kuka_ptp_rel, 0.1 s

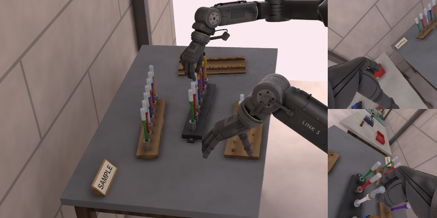R joints 66 44 -63 95 86 -63 -20, 553 -120 978, 3 3 -100, 44 90 4, 5, tips 12 29 104, 19 50 105, 4 43 105, -9 36 47, -18 35 43. L joints -66 73 94 125 88 -81 18, 364 437 1117, 0 0 -100, -100 0 0, 81, tips 13 10 103, 18 -89 104, 3 -90 105, -11 -90 102, -24 -88 86. Torso joints 725. Base. Camera 217 1435 1929, 23 -80 -56, -97 -22 -9

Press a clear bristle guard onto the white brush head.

R: PTP_REL {A1 -0.47, A2 0.00, A3 -0.10, A4 -0.25, A5 -0.13, A6 0.42, A7 -0.42}
R: GRIP(0.0)
